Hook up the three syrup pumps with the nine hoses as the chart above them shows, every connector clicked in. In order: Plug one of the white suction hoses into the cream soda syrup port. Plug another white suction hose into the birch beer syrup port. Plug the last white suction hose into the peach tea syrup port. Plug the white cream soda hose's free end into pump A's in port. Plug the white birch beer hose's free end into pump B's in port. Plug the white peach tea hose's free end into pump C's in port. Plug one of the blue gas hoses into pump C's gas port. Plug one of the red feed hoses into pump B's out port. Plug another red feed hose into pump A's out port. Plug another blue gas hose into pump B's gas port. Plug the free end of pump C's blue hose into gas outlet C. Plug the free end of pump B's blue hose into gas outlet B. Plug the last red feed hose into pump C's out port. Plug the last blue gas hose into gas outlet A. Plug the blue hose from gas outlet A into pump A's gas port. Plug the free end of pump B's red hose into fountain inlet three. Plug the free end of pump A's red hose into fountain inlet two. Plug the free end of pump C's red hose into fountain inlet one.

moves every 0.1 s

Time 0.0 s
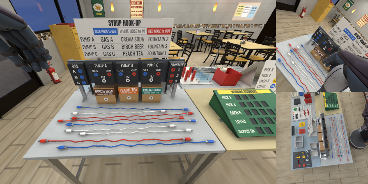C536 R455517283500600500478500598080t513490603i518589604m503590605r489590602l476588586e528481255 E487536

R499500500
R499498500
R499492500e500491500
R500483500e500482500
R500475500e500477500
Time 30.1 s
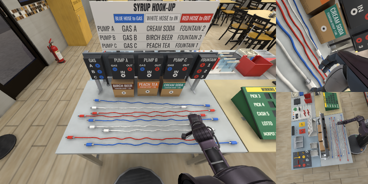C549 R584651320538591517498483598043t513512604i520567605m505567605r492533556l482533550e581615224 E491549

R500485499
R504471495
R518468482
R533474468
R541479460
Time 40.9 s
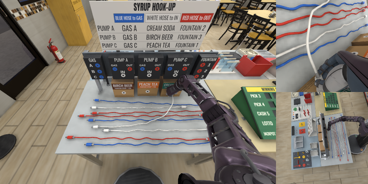C549 R565648375533583545410542487009t512529603i519551606m504551605r491536547l482535543e577590296 E491549

Rt500499500i500501500m501501500
Rt499497500i498503500m499503500
Rt500496500i499505500m499505500
Rt500483500i499517498m500517499r500498502l500500501
Ri501518498m501516500r500499502l500498505
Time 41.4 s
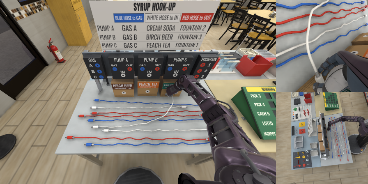C549 R565649375533583545410542487032t512518604i517563606m503563605r491535548l482535544e577590296 E491549

Rt501489501i502511499m502509500r500498505l500499503
Ri502501500m501501500
Rm501498500l501500501
Rr500500502
Rl500500501
R499497498r500500502l500500501
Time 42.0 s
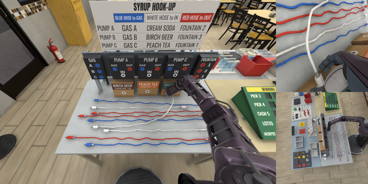C549 R565649375533583545410542488043t513511605i519568605m505567605r491534553l482533547e577590296 E491549

R495487494500501500500l500500501
R489475488499503501500r500500502l500500501
R485467480498509506500l500500501
R480466475497517512500
R472471473496522516500l501500501
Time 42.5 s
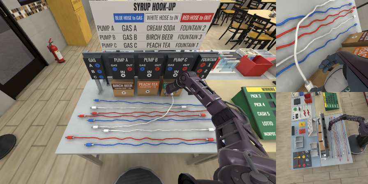C549 R559637368531587539406535498043t513511605i519568605m505567605r491534555l481533549e585589291 E491549

R464478474495524518500
R457484475494525518500
R454488476494525518500l500499501
R455490478495523517500
R461492481496520515500
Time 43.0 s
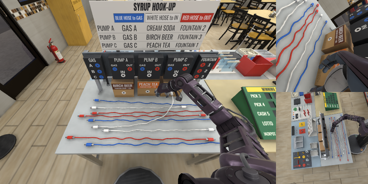C549 R538629355516596521407508536043t513511605i519568605m505567605r491534556l482533550e588594284 E491549

R475495488497513509500
hold
hold
hold
B500503500
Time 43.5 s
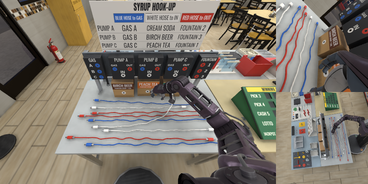C549 R532628352511598517412502547043t513511605i519568605m505567605r491534556l482532550e586596283 E491549

R499499499 B502511500
B504523501
B505536501
B506546501
B508555501
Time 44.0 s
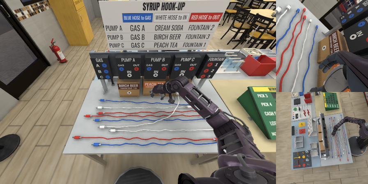C549 R531628352511598517412502547043t513511605i519568605m505567605r491534556l482532550e585596283 E491549

B509561501
B510566501
B510567502
B510566502
B509563501
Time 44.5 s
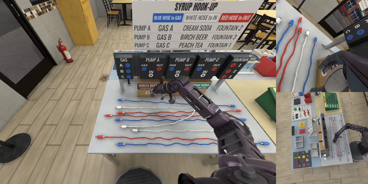C549 R532628352511598517412502547043t513511605i519568605m505567605r491534556l482532550e587596283 E491549

B508557501
B507549501
B506539501
B504528501
B502515501
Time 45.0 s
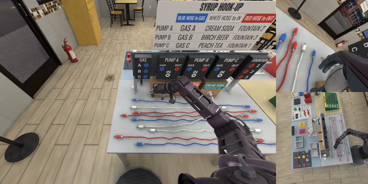C549 R533628352511598517412502547043t513511605i519568605m505567605r491534556l482532550e587596283 E491549

hold
hold
hold
hold
hold
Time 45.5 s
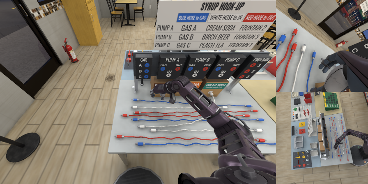C549 R532628352510598517412502547043t513511605i519568605m505567605r491534556l482532550e586596283 E491549

R486504500498510507500
R476509500496520514500
R470512500496525517500
R469512500496526517500
R470512500495526518500
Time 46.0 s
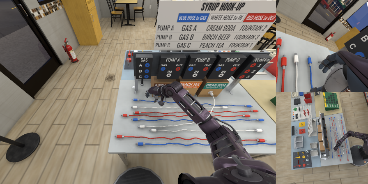C549 R521632353494599510431488572043t513511605i520568605m505567605r491534556l482532550e580605280 E491549

R472514500495526518500
R473515500495526518500
R474516500495527518500
R477519500496527518500
R483523499496525517500
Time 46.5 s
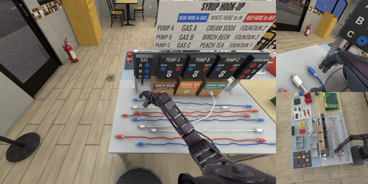C549 R508640353467594510476481595043t513511605i520568605m505567605r491534556l482532550e564618271 E491549

R489528499497521514500
R494528500498514509500
R497520500499508504500
R499508500
hold
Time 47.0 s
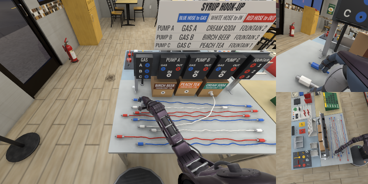C549 R504650354456588516501483599043t513511605i520568605m505567605r491534556l482532550e554624264 E491549

R499500499
hold
hold
R495507501t500505500i500495500m500495500
R491515503
R489519503t500505500i500495500m500495500e494500504
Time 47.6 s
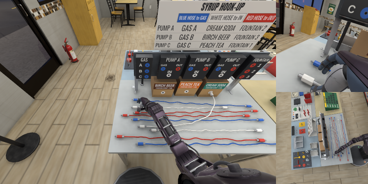C549 R502654354456589516501483598035t513515605i519563605m505563605r491534556l482532550e552624264 E491549

R490518503t500505500i500495500m500495500e499498506
R493515502t500505499i500495500m500495500
R495511502t500505499i500495500m500495500
R496506500t500505500i500495500m500495500
Ri500495500m500495500
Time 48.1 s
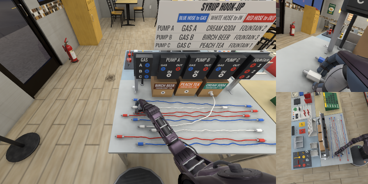C549 R499660355456588516501482598020t513523604i520556605m505555605r491534556l482532550e550624266 E491549

Rt499503500i500495500m500495500
Rt499503500i500495500m500495500
Rt499504500i500495500m500495500
Rt499499500i500499500m500497500
Rt500506498i500497499m500498499r500500499l500500499
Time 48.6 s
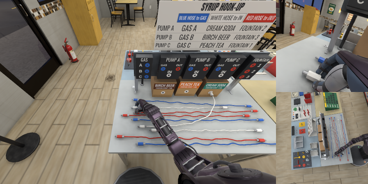C549 R499660355456588516501482598014t514524605i520551606m505550606r491534556l482532550e550624266 E491549

Rt500513496i499494498m500495497r500500497l501500498
Rt501518494i499492497m500493496
R499493500499500501500t500511497i499494498m500496498l501501498
R500479500498501502500r500500498l501500498
R505467501495505505500r500500498l501500498
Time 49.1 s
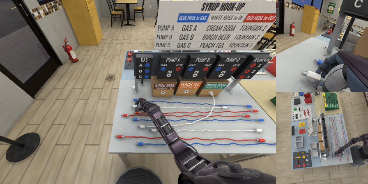C549 R499657355455588515501484599011t513526604i520551605m506549605r492534553l483533548e551624266 E491549

R514464500488510510500r500500498l500500498
R526470500483515514500t502511497m499495498r500500498l500500498
R538481500482519514500t502513496i499493498r500500498l500500498
R544491500482521512500t502515495i498492497m499494497r500500498
R545496499483523511500t502515495i498491497m500493497r500501498l500501498
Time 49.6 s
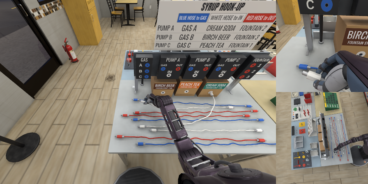C549 R514644355440580507528513595011t513527604i520551605m505549605r492533549l482533545e554623267 E491549

R543498499483524511500t502517494i498490496m500492496
R540500499484525510500m500492497e511497501
R538500500485525509500e523493503
R536501500486525508500t502514496i499492498m500494498r500501499l500501500e530490504
R534501500487526508500t502512497i499493498m500495498e531488505
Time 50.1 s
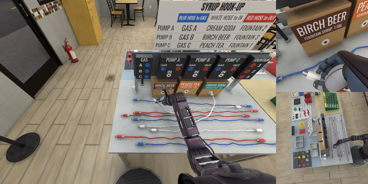C549 R536644355431570517562546564010t513527604i520551605m505549605r492535548l482534543e563620267 E491549

R532501500487527508500e530486505
R529502501488527508500r500501499l500501499e527485507
R525503504488528508500e524484509
R518506508489528508500e517485513
R511509513490528508500e509486518
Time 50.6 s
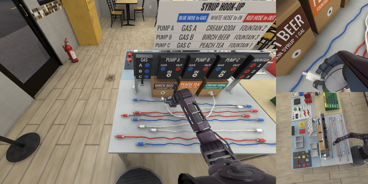C549 R548646358433565536574565518011t513526605i520551605m505549605r492536547l482535542e575613271 E491549

R505510519491525507500t502514495i499492497e502486523
R501508524494519506500t502516495i498491497m500493497e495487526
R500504520496512504500t502517493i498490496e494490521
R499501510e496495511
R499499502500502500500t502514495i499491497m499494497e499498503
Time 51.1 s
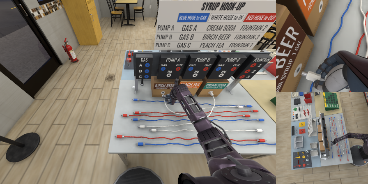C549 R550649367438564546570571495010t513527604i520550605m506549605r492536547l482535542e574608281 E491549

Rt502511497i499493498m499495498
hold
hold
Rt503512496
hold
